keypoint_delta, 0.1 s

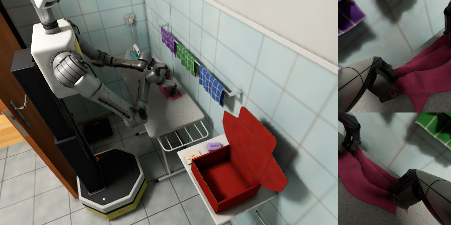R -46 964 1171, 0 100 1, 92 -1 38, 0, tips 19 51 130, 24 64 134, 6 64 133, -11 62 131. L -96 965 1378, 7 100 2, -94 8 -32, 21, tips 16 -36 131, 24 -71 134, 7 -76 134, -11 -76 132. Base. Camera 999, -4 70 71, 100 6 0

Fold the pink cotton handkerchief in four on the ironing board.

R500505500498500498498500498t500509496i499491497m500499500r500500500 L500504500498501498506500501t498504502i501499500m500501501r500505500 B500500500
